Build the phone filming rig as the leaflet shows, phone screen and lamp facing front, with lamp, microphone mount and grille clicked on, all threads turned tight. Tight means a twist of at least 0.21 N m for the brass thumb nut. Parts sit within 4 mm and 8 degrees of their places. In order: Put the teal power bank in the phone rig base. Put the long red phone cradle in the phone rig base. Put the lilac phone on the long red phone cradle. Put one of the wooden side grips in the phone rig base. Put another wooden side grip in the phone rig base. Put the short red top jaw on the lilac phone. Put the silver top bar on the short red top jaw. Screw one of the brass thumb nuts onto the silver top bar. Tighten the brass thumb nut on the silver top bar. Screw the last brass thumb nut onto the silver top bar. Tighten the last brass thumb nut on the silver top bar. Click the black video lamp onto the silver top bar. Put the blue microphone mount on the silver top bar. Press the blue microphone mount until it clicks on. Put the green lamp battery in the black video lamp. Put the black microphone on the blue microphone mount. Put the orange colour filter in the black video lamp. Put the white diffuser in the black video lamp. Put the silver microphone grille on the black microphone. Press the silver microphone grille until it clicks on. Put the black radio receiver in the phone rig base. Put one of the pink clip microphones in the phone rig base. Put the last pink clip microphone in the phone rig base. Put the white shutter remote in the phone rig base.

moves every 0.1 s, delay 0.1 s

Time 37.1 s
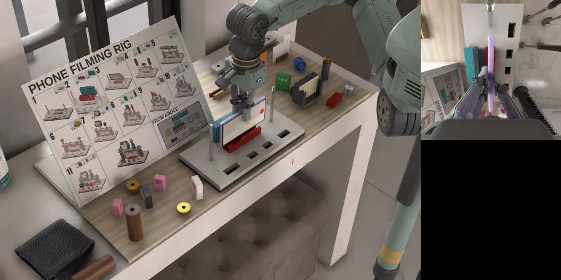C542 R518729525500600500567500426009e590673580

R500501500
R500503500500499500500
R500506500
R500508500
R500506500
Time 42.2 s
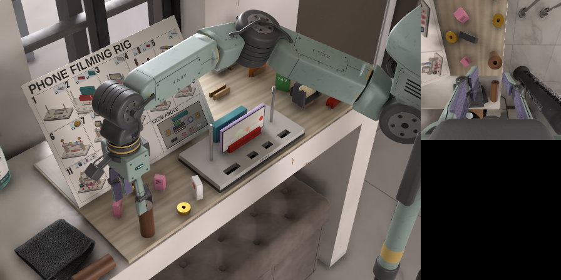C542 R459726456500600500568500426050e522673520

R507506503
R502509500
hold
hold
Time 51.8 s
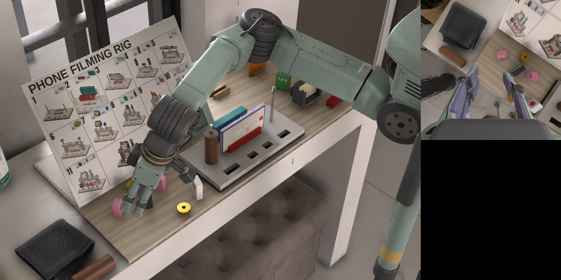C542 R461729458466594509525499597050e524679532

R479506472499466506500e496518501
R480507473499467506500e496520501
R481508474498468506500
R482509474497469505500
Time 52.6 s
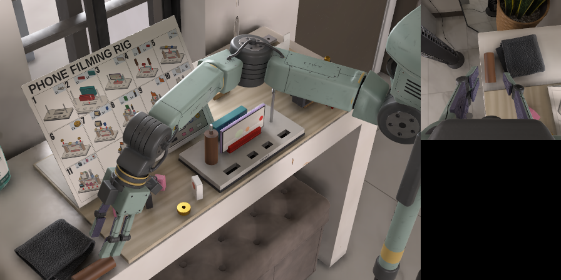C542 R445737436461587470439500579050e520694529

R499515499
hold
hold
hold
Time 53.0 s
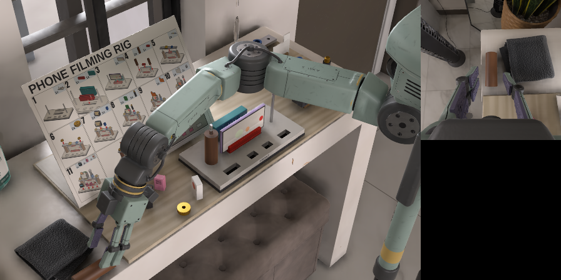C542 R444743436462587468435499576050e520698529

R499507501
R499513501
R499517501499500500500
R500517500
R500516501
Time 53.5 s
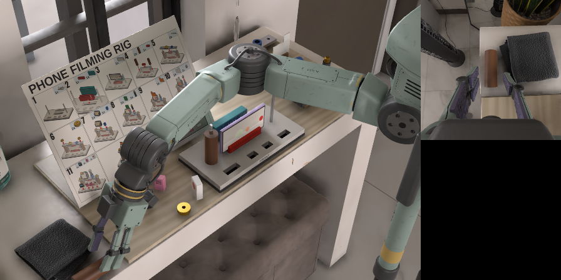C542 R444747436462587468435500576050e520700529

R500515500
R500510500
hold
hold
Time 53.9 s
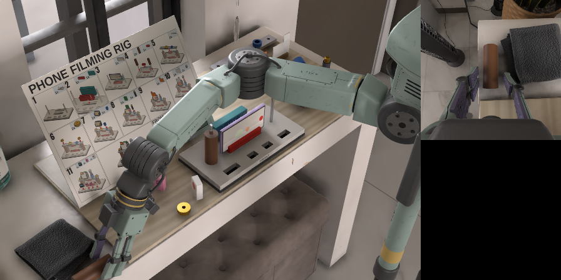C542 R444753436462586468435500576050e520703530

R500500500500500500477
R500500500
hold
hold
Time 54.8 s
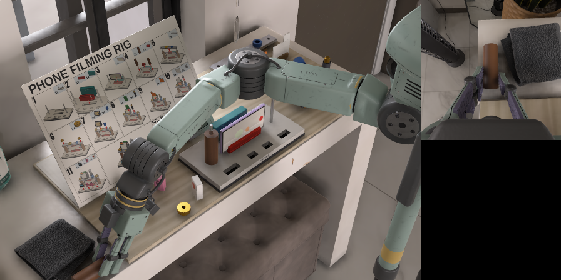C542 R444753436462586468435500576029e520703530

R511475510503506497500
R521469520505513493500
R531474529507518489500e506474509
R536477534507521487500e508477512
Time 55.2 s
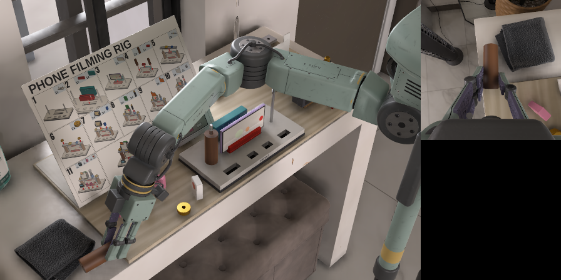C542 R450744442464590476445500584029e521697531

R540477536507523485500
R540478537506524484500
R541478536505523484500
R540478537504523484500
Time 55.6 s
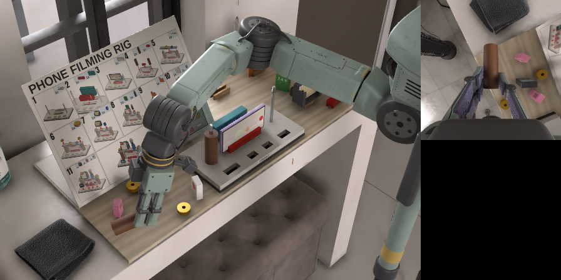C542 R466735456478597493474501597029e525687537

R541477537503524483500
R541478536501524483500
R540478535499523483500
R541477536498524483500
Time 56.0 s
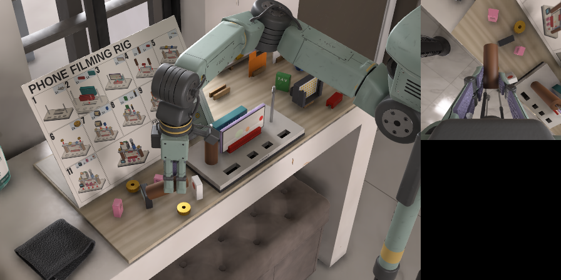C542 R483725471499600500507500600029e531680544

R540477535497523483500e528486528
R540477534496523483500e535481530
R540477535494523484500e539486532
R540477534493523485500
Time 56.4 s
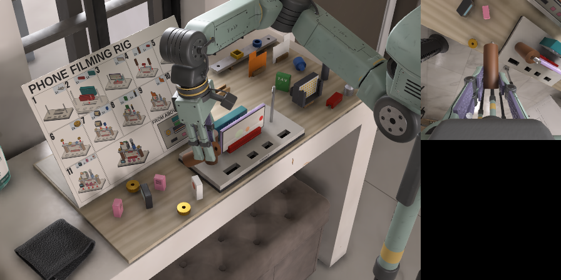C542 R499716485520598492539500592029e542675556

R540477535492524485500
R539477534491523486500
R540477534489523487500e555506533
R539477534488523488500e560507530
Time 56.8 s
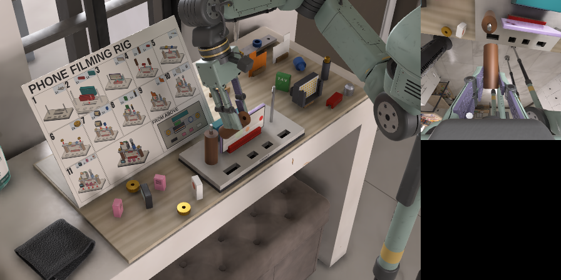C542 R515706499531591472566500575029e561674570

R538477535487524488500e565510527
R534480537487524490500
R529483541485524491500
R523487546484524492500
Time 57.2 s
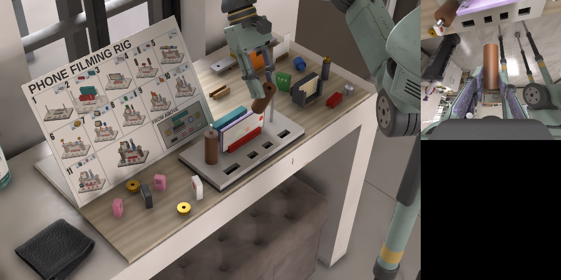C542 R530698513529579446588501548029e586678581

R517491549484524493500e559525508
R512496551484524495500e556524503
R509500551484523496500
R506506546486521498500
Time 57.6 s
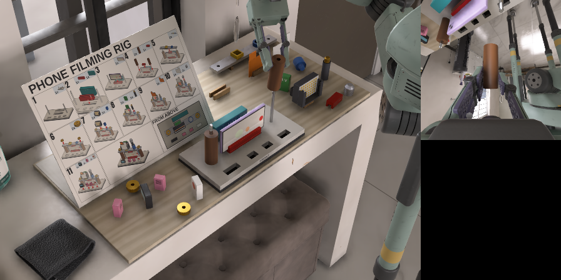C542 R536695531515564425598501520029e611688585

R504511536489516499500
R503517520494509500500
R501520507498503500500
R500514501
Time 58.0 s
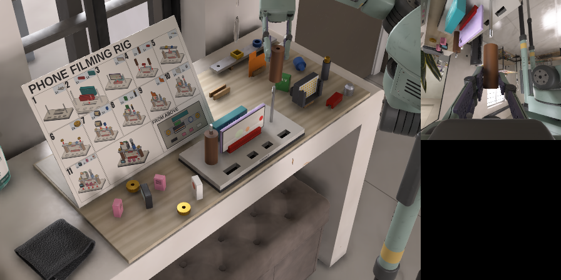C542 R538700546496550413600500496029e623699584

R499506500
hold
hold
R500501500500500499500
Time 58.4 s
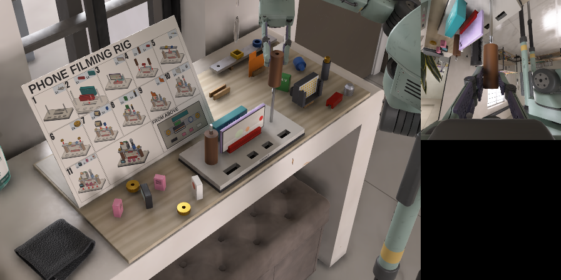C542 R538703546496550414600500496029e624702584

R501503501e502497501
R500505501
R500507500
R500510500
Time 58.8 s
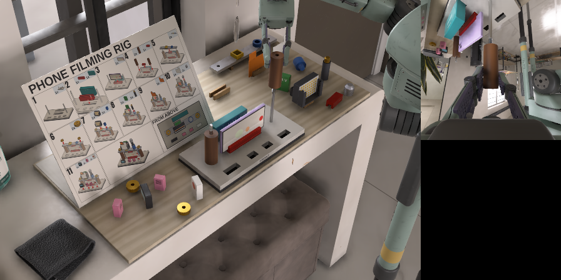C542 R538704547497550414600499496029e624701584

R500511500
R500511500
R500511500
R500507500
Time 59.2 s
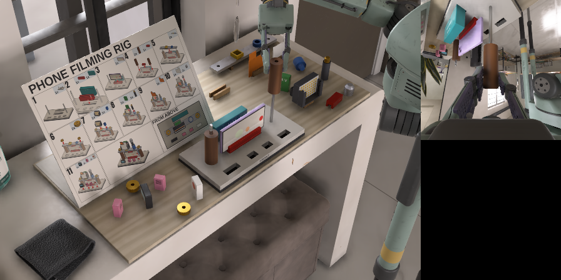C542 R538708546497550414600499496029e625704584

hold
hold
R500513500
R500525500
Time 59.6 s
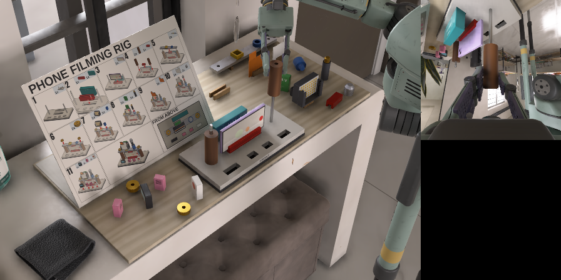C542 R538710546497550414600499496029e625705583

R500531500e504516498
R500531500e504513498
R501531500
R500531501
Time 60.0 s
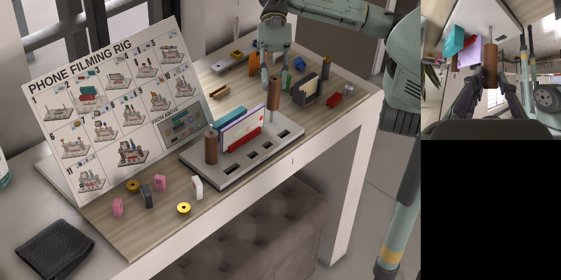C542 R538723546497550413600499496029e626711583

R500526501
R500520500
R500511500
R500505500500500500513
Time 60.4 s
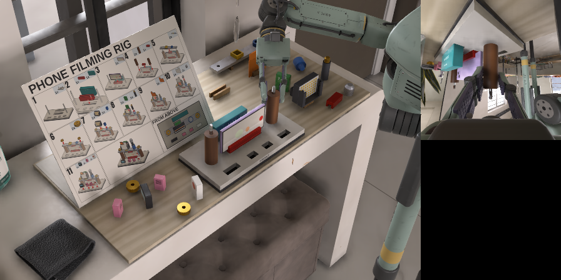C542 R538733546497550413600499496029e627717582

hold
hold
hold
hold
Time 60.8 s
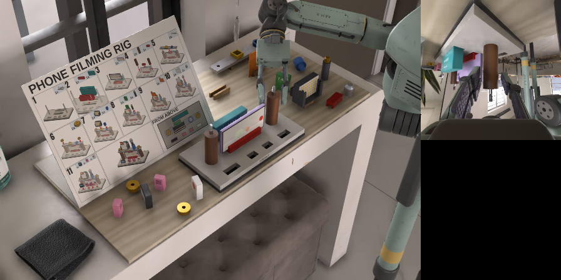C542 R538733546497550413600499496042e627718582

hold
R500488500
R500475500
R501461500501500500500e497475504
R502453501501501500500e501470503
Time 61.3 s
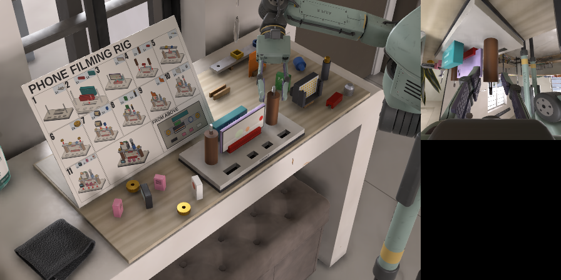C542 R538728547497550413600499496043e627716582

R507454503504503499500
R513464506508506499487
R521477510514509499500
R529488515519512498500
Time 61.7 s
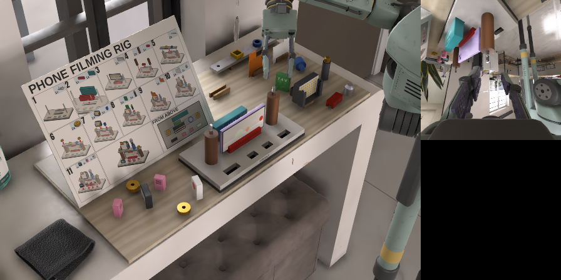C542 R541711548494556417600499492042e629703582

R536500518523515495500e548468477
R541508521526517493500e554467469
R544512522528518491500e552467464
R544513523528518489500e546470462
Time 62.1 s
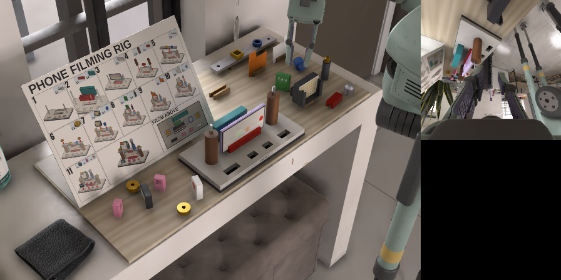C542 R555710555483579441596499471030e649691573

R543514522526517488500e538472462
R541515520524516487500
R537518518521515487500
R530522514516512489500
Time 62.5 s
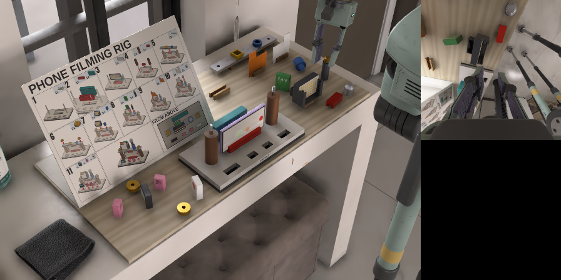C542 R572716564487597479585500448030e665679558

R521528511511509491500
R514532507508506494500
R508537504505503496500
R504539502
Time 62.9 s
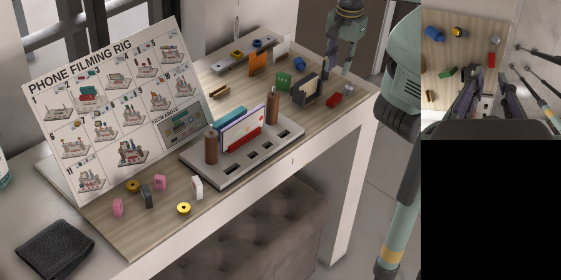C542 R582727568499600498577500436030e671677551

R501536500
R500531499
R500518499
R500507500
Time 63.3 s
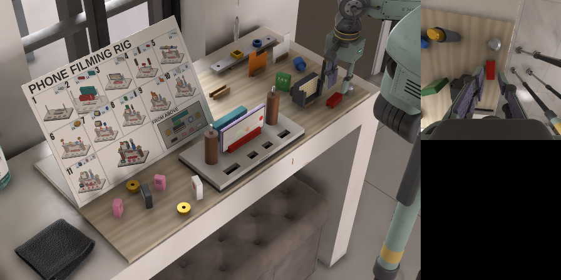C542 R583741569500600500576500436030e672683552

hold
hold
R499507500
R499515500500501500500
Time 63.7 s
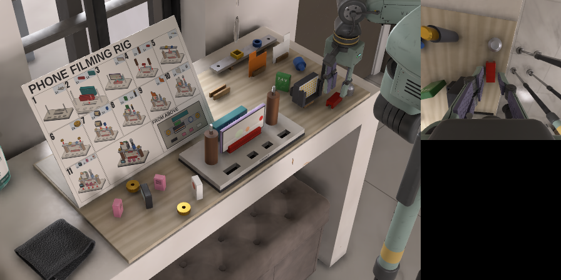C542 R583743569500600500577500436030e672683552

R499520499
R500519499
R500512500
hold
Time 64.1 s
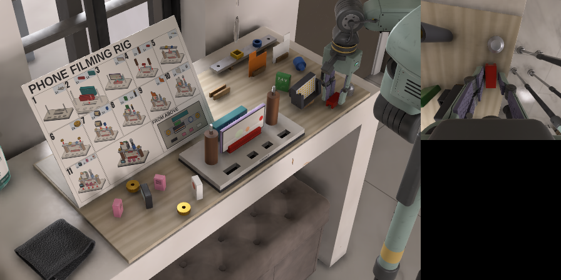C542 R583750569500600500576500435030e672687553

hold
R500500500500500500488
hold
hold
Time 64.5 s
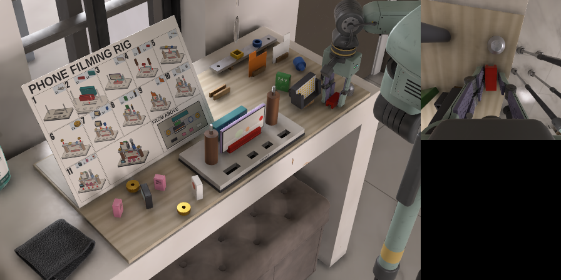C542 R583752569500600500576500435029e672687553

hold
hold
hold
R500499499500500500494
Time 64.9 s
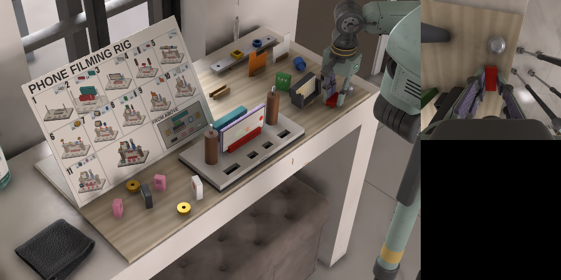C542 R583752569500600500576500435022e672687553

hold
R500500500
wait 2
R500483500
R500466500
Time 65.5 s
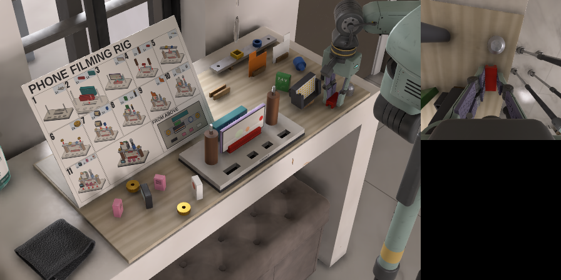C542 R583752569500600500576500435022e672687553

R500453500
R499450499
R494451497
R488456493e488473502
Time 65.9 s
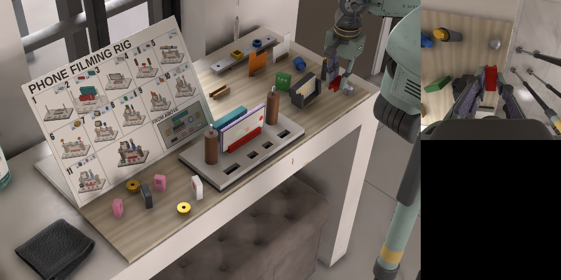C542 R583735569500600500576500435022e671679551

R480466486500501500500
R472474481500502500500
R463483475500502500500e467484524
R458489472499502500500e459490531
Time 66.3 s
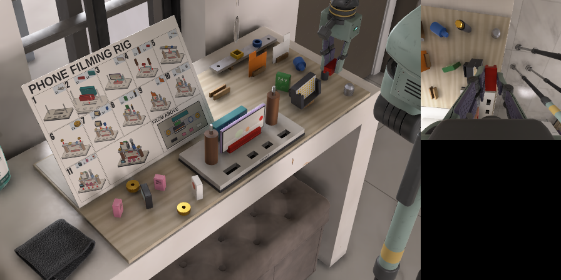C542 R575720563500600501575500434022e665669554

R455493470499502500500e452495535
R453493469500503500500e447496534
R453494469e442501533
R454494469500502501500e441498526
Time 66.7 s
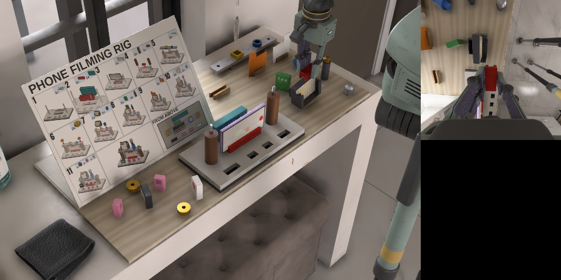C542 R557716552501600500573500431022e645665567

R454494469499503501500e438499522
R455493470e436503518
R454494470500502501500e434503513
R457496471500503500500e441497504
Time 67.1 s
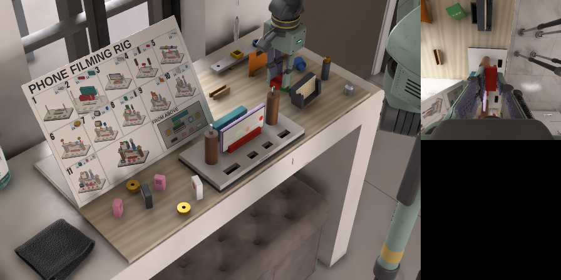C542 R538713539501600500571499429022e619665577

R461501473e445503503
R468507478500502501500e455509502
R478517486
R486524491
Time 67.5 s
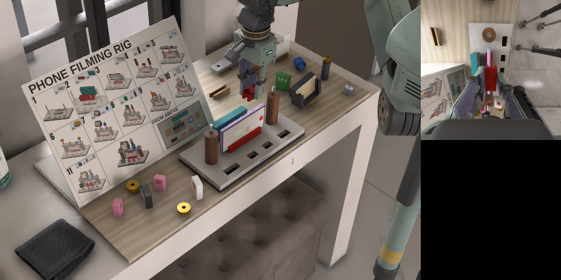C542 R522714528501600500568499427022e596666578

R494526495
R498523498
R500514501
hold
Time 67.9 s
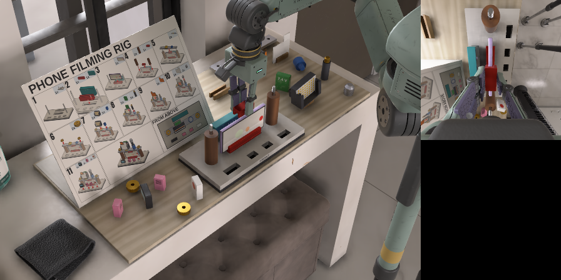C542 R518723525500600500568500427022e591669579

hold
hold
R500501500
R500504500
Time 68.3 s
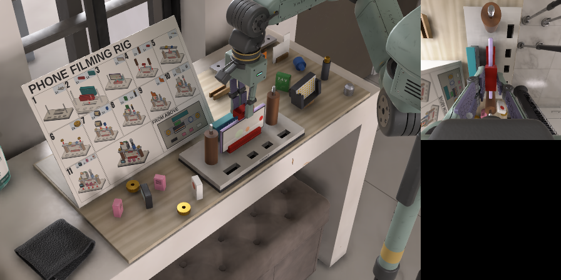C542 R518725525500600500568500427022e591670579

R500507500
R500509500
R500507500
hold
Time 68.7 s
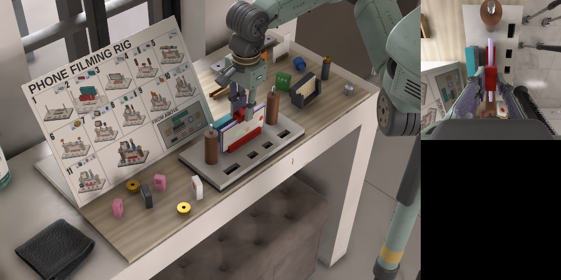C542 R518728525500600500568500427022e591671579

hold
hold
R500502500
R500504500
R500504500
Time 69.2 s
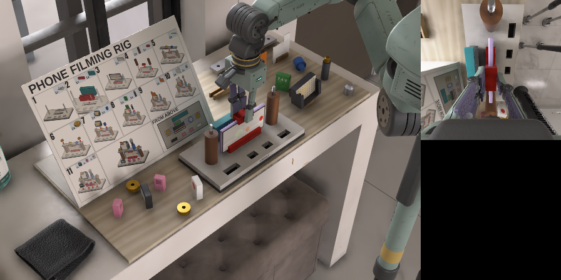C542 R518729525500600500568500427022e591671579

R500502500500500499511
hold
hold
hold
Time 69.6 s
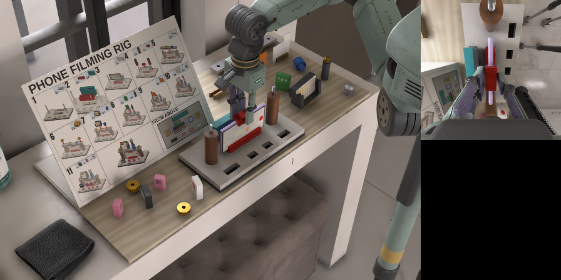C542 R518729525501600500568499427026e590672579

hold
hold
R500486502
R501473507500500500519
R501472519
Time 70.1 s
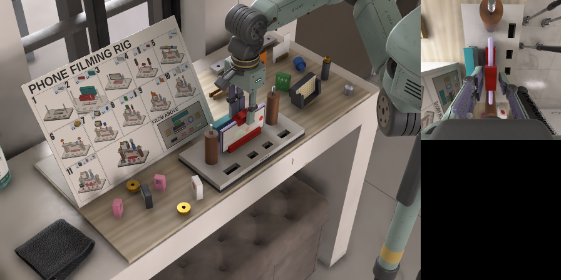C542 R518728526501600500568499427033e590671579

R502482531
R502494543
R503502550
R503506555500500500500
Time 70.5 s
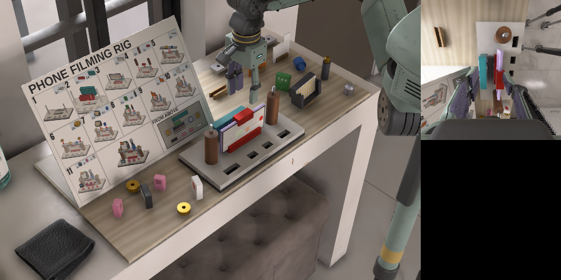C542 R519719537501600500568499427052e597671580

R503507557
R503508557
R503509556
R504509556
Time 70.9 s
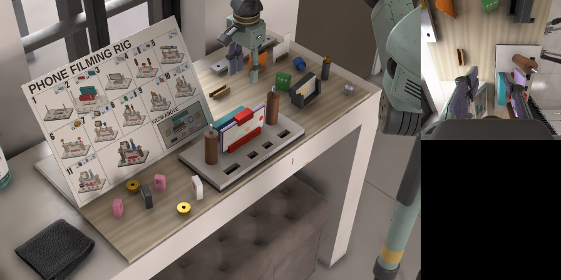C542 R520722560501600499568499427052e606677582

R503508557
R503508557501500501500
R503508555
R503508557
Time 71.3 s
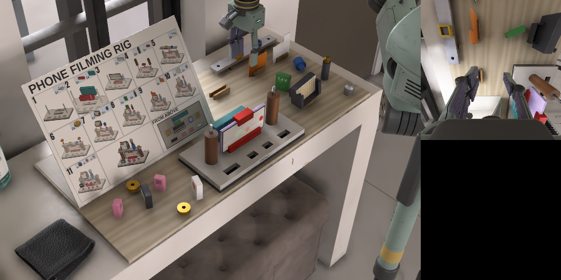C542 R522725583501600499568499427052e610681583

R502508557
R502509556
R503510553
R502513546
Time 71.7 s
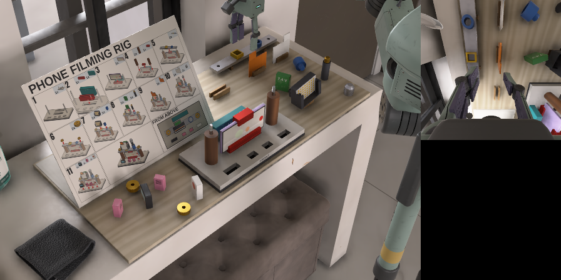C542 R523729607500600499568499427052e609684584

R501518539
R500523524
R499524511
R498516502
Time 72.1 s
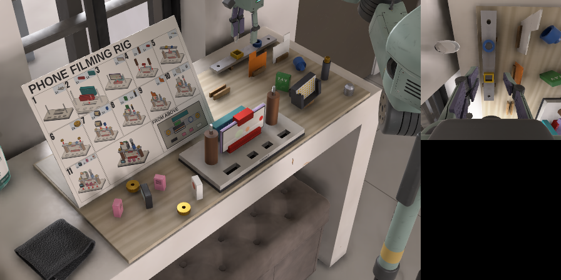C542 R524736623500600499568499426052e605688585

R499506500
hold
hold
R499506500
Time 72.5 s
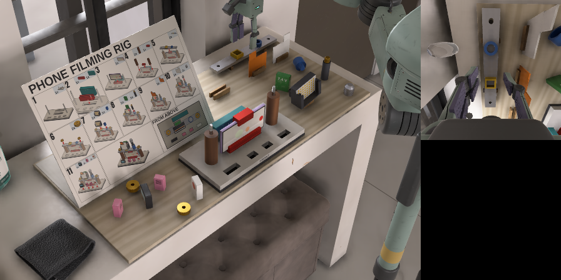C542 R524740623500600500568500427052e605690585

R499513499500501500500
R499518499
R500517500
R500516500
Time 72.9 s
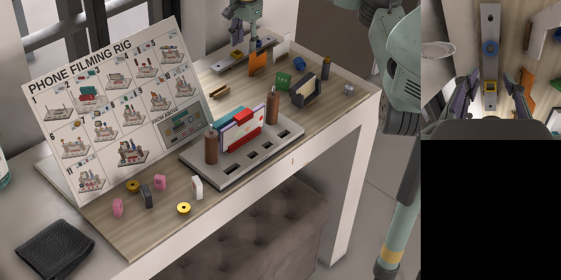C542 R524745623500600500567500426052e605692585

R500515500
R500510500
R500504500
hold
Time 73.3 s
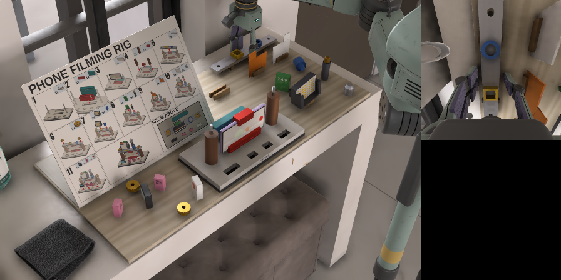C542 R524751623500600500567500426052e606695586

R500500500500500500475
hold
hold
hold
